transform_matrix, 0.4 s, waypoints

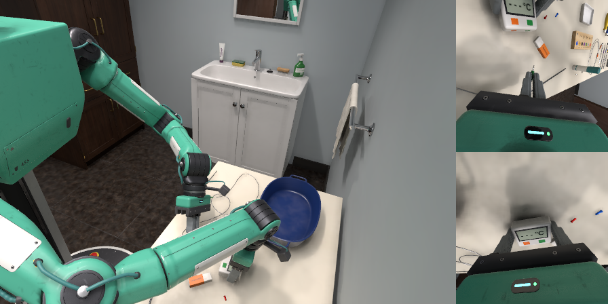R 636 -35 19, -22 2 -98, -9 -100 0, 75. L 503 -6 59, 10 -60 -80, -37 -77 53, 5. Base. Camera 663 -479 704, -12 81 -57, 98 19 5
right matrix: 0.971 -0.090 -0.220 0.636 -0.088 -0.996 0.022 -0.035 -0.221 -0.002 -0.975 0.019; gripper: 0.075
left matrix: 0.925 -0.365 0.102 0.503 -0.236 -0.766 -0.598 -0.006 0.297 0.529 -0.795 0.059; gripper: 0.005
base: 0.000 0.000 0.000

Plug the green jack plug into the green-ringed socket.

right matrix: 0.972 -0.090 -0.219 0.636 -0.088 -0.996 0.022 -0.034 -0.220 -0.002 -0.976 0.019; gripper: 0.062
left matrix: 0.958 -0.086 0.273 0.519 0.092 -0.810 -0.579 -0.026 0.271 0.580 -0.769 0.046; gripper: 0.000
